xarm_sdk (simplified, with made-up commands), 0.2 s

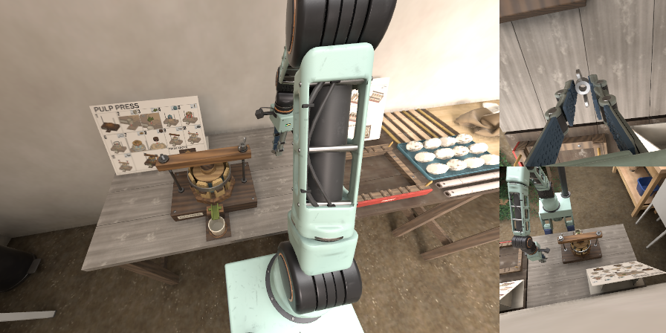R 489 -90 136, -4 0 -100, 99 10 -4, 22. Base. Camera -5 121 668, 62 -12 -78, -19 -98 0
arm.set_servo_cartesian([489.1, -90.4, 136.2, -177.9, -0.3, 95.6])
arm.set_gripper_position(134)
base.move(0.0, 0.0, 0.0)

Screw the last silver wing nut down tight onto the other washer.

arm.set_servo_cartesian([497.9, -39.1, 169.2, -176.7, -1.3, 103.6])
arm.set_gripper_position(75)
base.move(-0.1, -0.1, 0.0)
